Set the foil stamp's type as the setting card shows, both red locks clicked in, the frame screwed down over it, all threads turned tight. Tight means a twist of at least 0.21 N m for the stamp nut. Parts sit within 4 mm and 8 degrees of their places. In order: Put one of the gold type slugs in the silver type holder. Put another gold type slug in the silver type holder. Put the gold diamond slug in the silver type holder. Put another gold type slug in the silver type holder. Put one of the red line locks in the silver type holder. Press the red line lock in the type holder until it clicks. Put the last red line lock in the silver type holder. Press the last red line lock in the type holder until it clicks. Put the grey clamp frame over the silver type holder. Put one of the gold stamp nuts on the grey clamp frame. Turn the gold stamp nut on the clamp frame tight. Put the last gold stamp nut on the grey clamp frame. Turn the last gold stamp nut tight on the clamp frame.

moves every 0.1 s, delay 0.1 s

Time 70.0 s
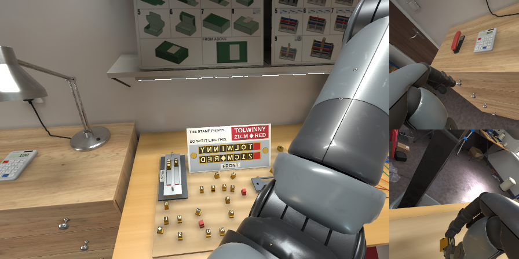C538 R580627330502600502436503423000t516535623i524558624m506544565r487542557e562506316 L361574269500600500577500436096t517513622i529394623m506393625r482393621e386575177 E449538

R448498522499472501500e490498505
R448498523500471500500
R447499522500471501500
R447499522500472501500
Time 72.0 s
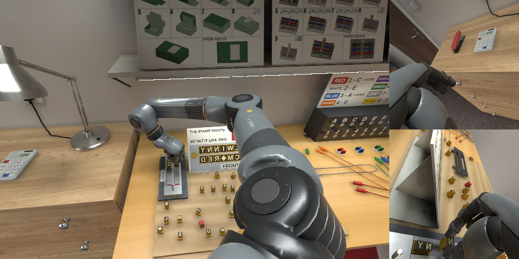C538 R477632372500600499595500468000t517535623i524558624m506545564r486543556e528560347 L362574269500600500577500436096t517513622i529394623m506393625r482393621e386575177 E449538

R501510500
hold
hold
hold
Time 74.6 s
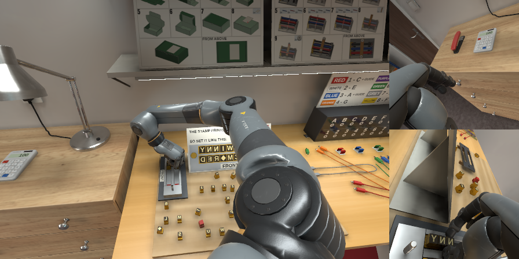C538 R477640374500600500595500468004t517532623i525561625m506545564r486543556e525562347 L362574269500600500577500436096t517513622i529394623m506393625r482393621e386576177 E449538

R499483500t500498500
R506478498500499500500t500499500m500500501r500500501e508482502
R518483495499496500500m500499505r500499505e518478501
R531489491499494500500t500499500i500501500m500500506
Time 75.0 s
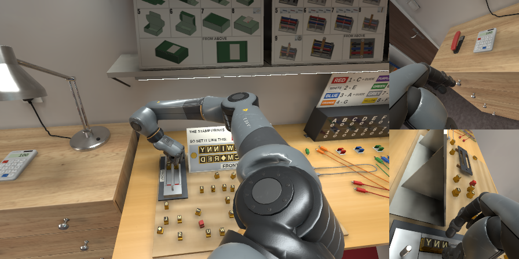C538 R478634373500600500595500469006t517531623i525561625m506545564r486543557e527557348 L362574269500600500577500436096t517513622i529394623m506393625r482393621e386575177 E449538

R542494488500492500500m500500506r500499505
R549498486500491500500m500500506r500499505
R551500485499491500500
R550503485499491500500m500499504r500499504
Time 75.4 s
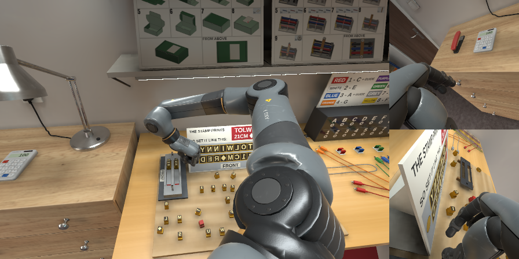C538 R494631369499600500598501480007t517530623i525562625m506544571r487541563e543548345 L361574269500600500577500436096t517513622i529394623m506393625r482393621e386575177 E449538

R549507485499491500500
R541512488500492499500
R526516492500494499500 L500500499
R513514496499496500500
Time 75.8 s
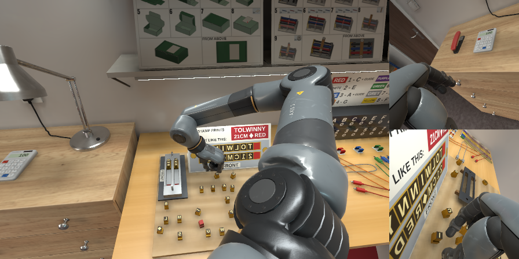C538 R515633363499600500600501494006t517530623i525562625m506543575r487540567e558539338 L361574269500600500577500436096t517513622i529394623m506393625r482393621e386576177 E449538

R504508499
L499500500
hold
R501499500 L500499500
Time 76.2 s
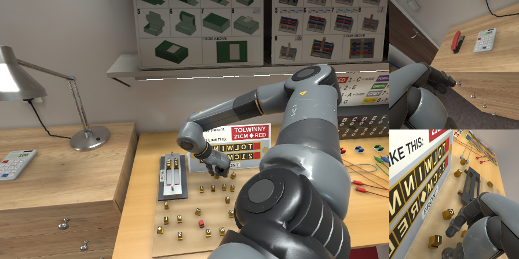C538 R518637361499600499600501497006t517530623i525562625m506543575r487540567e559539337 L362574269500600500577500436096t517513622i529394623m506393625r482393621e386576177 E449538

R501501502t500498500i500502500
R502505507
R502509509i500502500
R502511506
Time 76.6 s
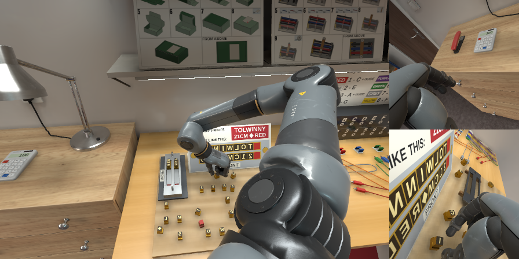C538 R519638363499600499600501497008t517529623i525564625m506543575r487540567e559540338 L361573269500600500577500436096t517513622i529394623m506393625r482393621e386575177 E449538

R501510503
R500507501501500500500
R500505499
R500502499
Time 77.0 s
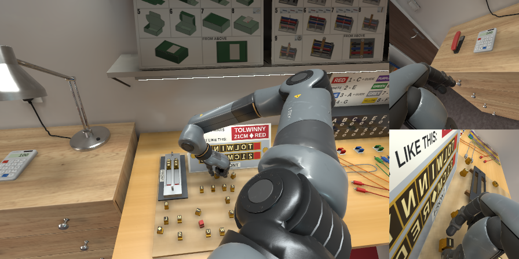C538 R519642365499600499600501497009t517528623i525564625m506543575r487540567e558542339 L361573269500600500577500436096t517513622i529394623m506393625r482393621e386575177 E449538

hold
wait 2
Rt500502500i500498500
Rt500504500i499496500
hold
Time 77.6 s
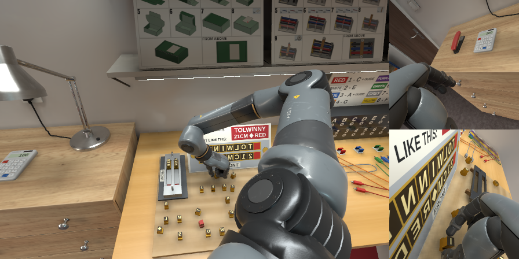C538 R519643364499600500600501497008t517529623i525564625m506543575r487540567e557542339 L361573269500600500577500436096t517513622i529394623m506393625r482393621e386575177 E449538

Rt500503500i499495500
Rt500503500i499495500
Ri499495500
R500498500t500499500i500499499
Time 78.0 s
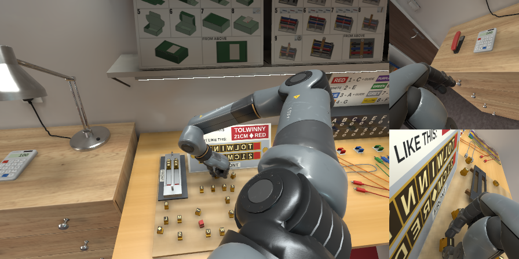C538 R519643364499600500600501497002t517532623i525559625m506543575r487540567e557542339 L361573269500600500577500436096t517513622i529394623m506393625r482393621e386575177 E449538

R500486500t501504499i500495498m500500499r500500499
R499473500t501509497i499491496m500500497r500500497
R493469500500502500500t502513496i499488496
R485473501500505499500m500500497r500500497
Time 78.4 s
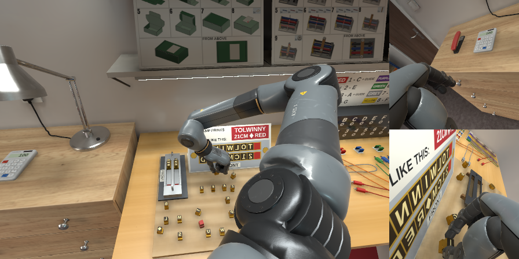C538 R519635364499600500600501497001t516533623i524557624m506544573r487540565e559539337 L361573269500600500577500436096t517513622i529394623m506393625r482393621e386575177 E449538

R470480504500507499500m500500497r500500497
R456487505499508500500m500500497r500500497
R449493506499509500500m500500497r500500497
R447497506500509500500m500500497r500500497
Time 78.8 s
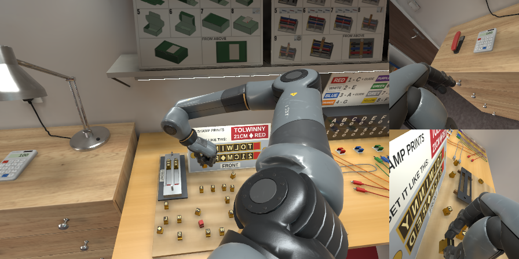C538 R504627366499600499599500486000t515534623i524557625m506544570r487540561e553542341 L361573269500600500577500436096t517513622i529394623m506393625r482393621e386575177 E449538

R447500505501509500500
R451503504501508500500m500500497r500501497
R461506503501506500500e463514506
R474510503501505501500e473505503
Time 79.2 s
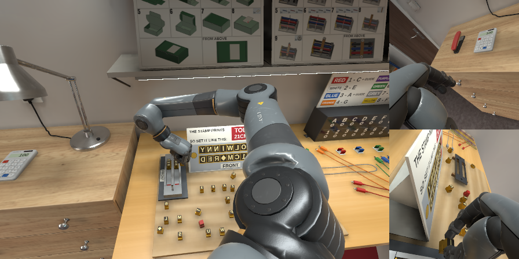C538 R482628368500600499596500473000t515534623i524557625m506544566r487541558e535553347 L361573269500600500577500436096t517513622i529394623m506393625r482393621e386575177 E449538

R487517502m500501498r500501499e485505501
R497521500e493508500
R501514500500500500500 L501500500
hold
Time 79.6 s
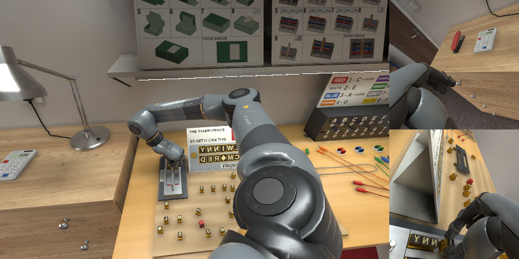C538 R477636369500600499595500470000t515534623i524557625m506545564r487542557e527557348 L361574269500600500577500436096t517513622i529394623m506393625r482393621e386576177 E449538

hold
hold
hold
hold
R501500501500502500500
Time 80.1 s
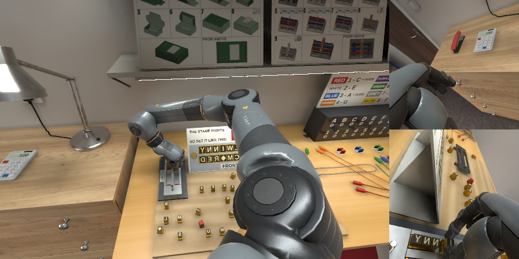C538 R477636369500600499595500470000t515534623i524557625m506545564r486542557e527557348 L361574269500600500577500436096t517513622i529394623m506393625r482393621e386576177 E449538

R502499502500504500500
R502500501
R501501501500501500500t504511497i499489495r500501500
R500503500
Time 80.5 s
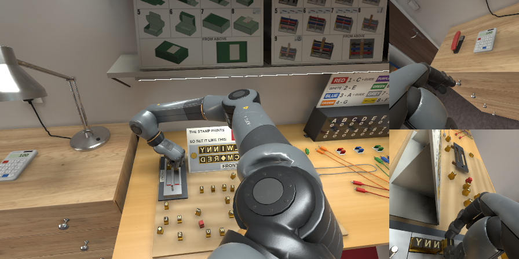C538 R478636370500600499594500466000t515534623i524557625m506545564r486542557e527557348 L361574269500600500577500436096t517513622i529394623m506393625r482393621e386576177 E449538

R500506500
R500507500
R500506500
R500504501
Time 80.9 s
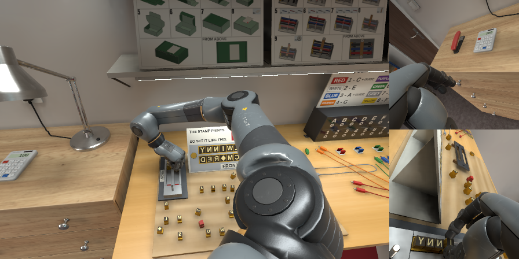C538 R478638370500600499594500466000t516534623i524556624m506545564r486543557e526558348 L361574269500600500577500436096t517513622i529394623m506393625r482393621e386576177 E449538

R500501502
hold
hold
hold
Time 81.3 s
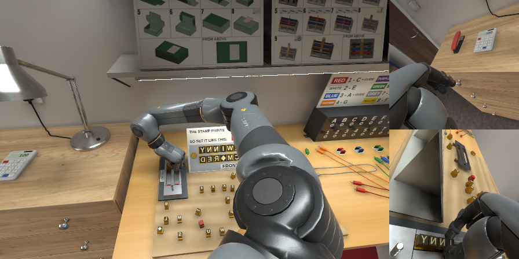C538 R478639370500600499594500466000t516534623i524556624m506545564r486543557e526559348 L361574269500600500577500436096t517513622i529394623m506393625r482393621e386576177 E449538

R500500500t502506498i499495498
Rt500501500i500499500
Rt500499500i500501500
Rt500498500i500501500
Ri500502500
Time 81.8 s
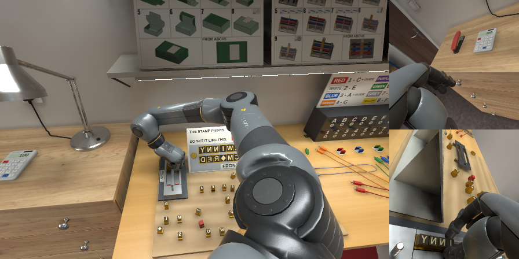C538 R478639370500600499594500466003t515532623i524558624m506545564r486543557e526559348 L361574269500600500577500436096t517513622i529394623m506393625r482393621e386576177 E449538

Rt501499500
R500493500
R500482500
R499479492m500500501
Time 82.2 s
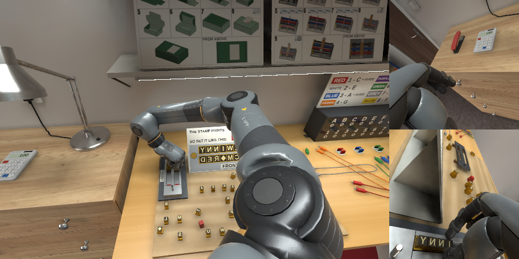C538 R478637370500600499594500466005t516531623i525559625m506545564r486543557e526558348 L361574269500600500577500436096t517513622i529394623m506393625r482393621e386576177 E449538

R497484479500501500500i500502500m500499505r500498504
R494490465500503500500m500500506r500499505
R491495452500503500500i500503500m500500506r500499505
R490497444499503500500m500500506r500499505
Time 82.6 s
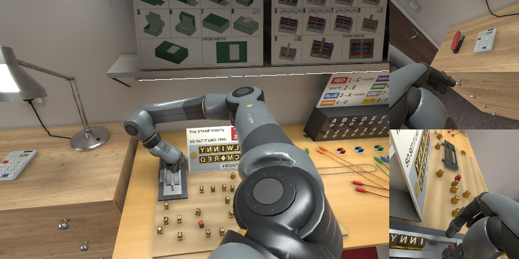C538 R475631359499600500593501463005t516531623i525561625m506544569r487542560e529555348 L361574269500600500577500436096t517513622i529394623m506393625r482393621e386576177 E449538

R489498442499504500500r500499505
R489500442499504500500m500500503r500499504
R490502442499503500500
R490505442499503500500m500500501
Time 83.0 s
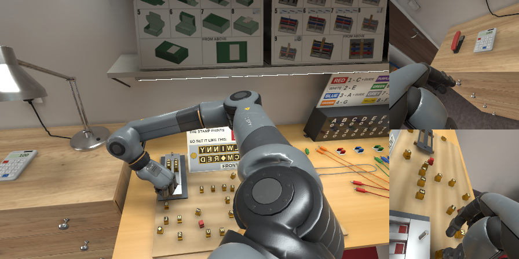C538 R470630334499600500591500459006t516531623i525563625m506544574r487541566e527558348 L361574269500600500577500436096t517513622i529394623m506393625r482393621e386576177 E449538

R489509442499504500500
R491513452499504500500
R494517467
R497515482
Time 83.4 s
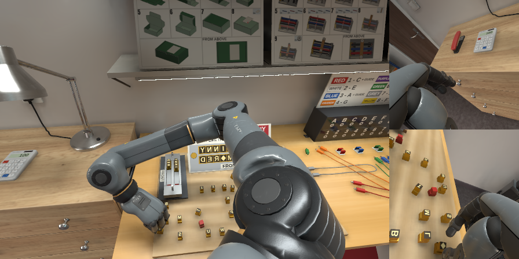C538 R466635312500600499589500454006t516531623i525563625m506544575r487540566e521565347 L361574269500600500577500436096t517513622i529394623m506393625r482393621e386576177 E449538

R500507494500501500500
hold
R500500500
hold
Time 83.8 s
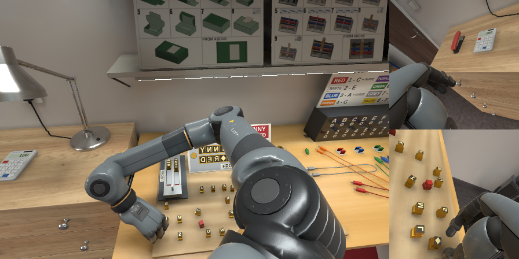C538 R466638309500600499588500453006t516531623i525563625m506544575r487540566e518568346 L361574269500600500577500436096t517513622i529394623m506393625r482393621e386576177 E449538

R501502502t501497500i500502500
R505506506
R506509507
R505511505
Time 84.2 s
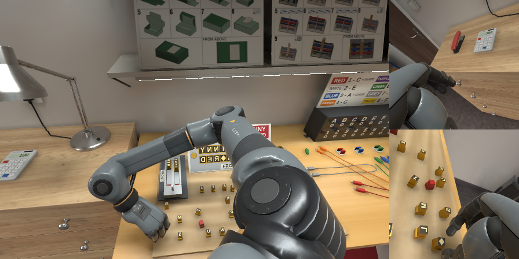C538 R467639310500600499588500453009t517528623i525564625m506544575r487540566e519568346 L361574269500600500577500436096t517513622i529394623m506393625r482393621e386576177 E449538

R502510502
R500508500
R500505500t500500501
R500502500
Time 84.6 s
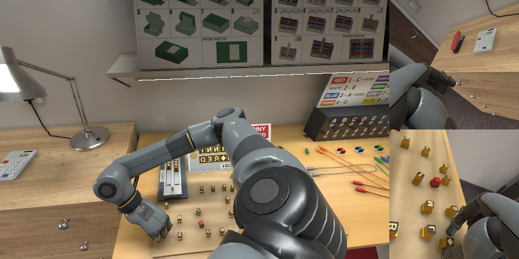C538 R468643311500600499588500453010t517528623i525565625m506544575r487540566e520569346 L361574269500600500577500436096t517513622i529394623m506393625r482393621e386576177 E449538

hold
hold
hold
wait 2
R500499499
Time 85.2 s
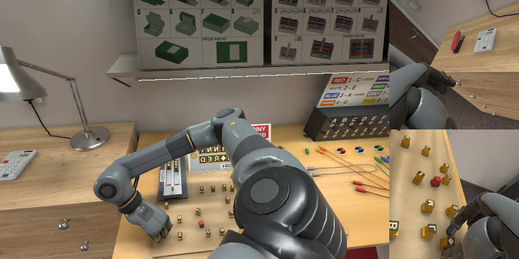C538 R468644311500600499588500453010t517528624i525565625m506544575r487540566e520570346 L361574269500600500577500436096t517513622i529394623m506393625r482393621e386576177 E449538

hold
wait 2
Rt500506500i500496501
hold
Rt500506500i500495500
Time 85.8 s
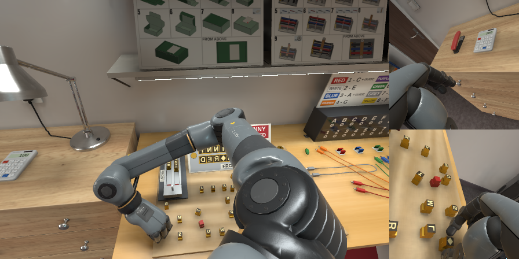C538 R468643311500600499588500453009t517529624i525564625m506544575r487540566e520570346 L361574269500600500577500436096t517513622i529394623m506393625r482393621e386576177 E449538

Rt500506499i499493499
Rt500506500i499493500
Rt501504499i500496499
Rt501508497i499492496m500500498r500500498
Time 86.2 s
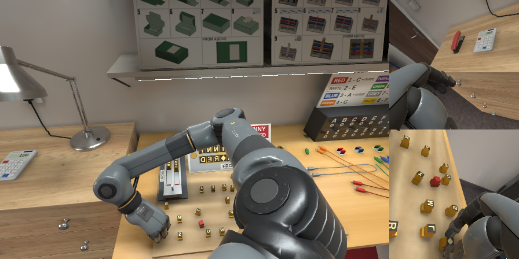C538 R468643311500600499588500453001t516534624i525559626m506544575r487540566e520570346 L361574269500600500577500436096t517513622i529394623m506393625r482393621e386576177 E449538

Rt502513495i499487494m500500497r500500497
R500492500t502513495
R500478500t503513496i499487495m500500497r500500497
R500470505m500500497r500500497
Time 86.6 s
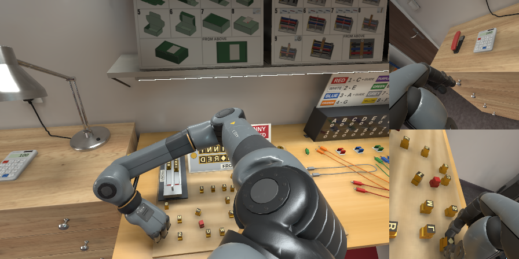C538 R468642311500600499588500453000t516536623i525558625m506544572r487540564e520569346 L361574269500600500577500436096t517513622i529394623m506393625r482393621e386576177 E449538

R501471512499499500500m500500497
R501478524499497500500m500500497r500500497
R501484540500496500500e507480503
R501489550500496500500m500500497r500501497e505475503
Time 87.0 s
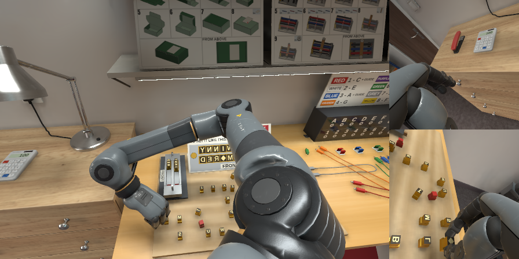C538 R468630317499600498589500455000t516536623i525558625m506544569r487541561e523563347 L361574269500600500577500436096t517513622i529394623m506393625r482393621e386576177 E449538

R501493553500495500500e503479502
R501497554501495500500m500500497r500501498
R501500554501495500500e497489501
R501502554501496500500e493488501
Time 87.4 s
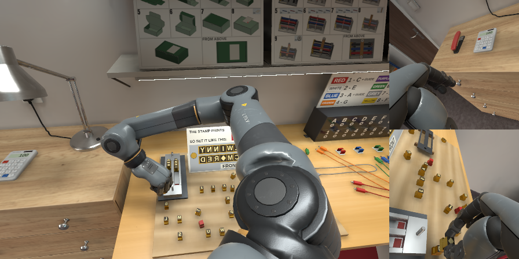C538 R468627339499600498592500462000t516536623i525558625m506544565r487542558e525554348 L361574269500600500577500436096t517513622i529394623m506393625r482393621e386576177 E449538

R501502554501496500500m500501499r500501499
R501504547501496500500
R501507535501496500500
R500513520
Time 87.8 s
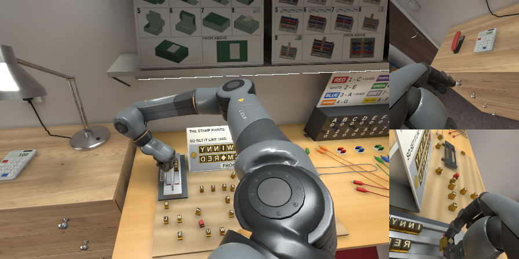C538 R469628362499600498595500467000t516536623i525558625m506545564r486542556e522551348 L361573269500600500577500436096t517513622i529394623m506393625r482393621e386575177 E449538

R500520508
R500519501
R500509499
R500502499
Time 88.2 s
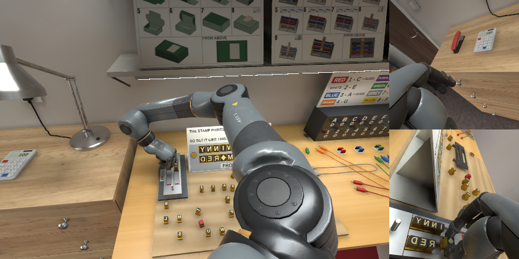C538 R469635368499600499595500470000t516536623i525558625m506545564r486543556e519554348 L361573269500600500577500436096t517513622i529394623m506393625r482393621e386575177 E449538

hold
hold
R500500502500502500500
R499501504500505500500
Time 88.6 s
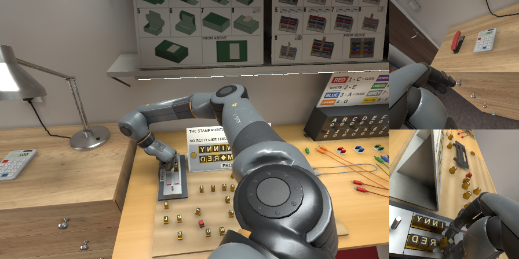C538 R469635368499600499595501470000t516536623i525558625m506545564r486543556e519554348 L361573269500600500577500436096t517513622i529394623m506393625r482393621e386575177 E449538

R499504503t505513496i499486495
R500506501
R500507500
R500506500
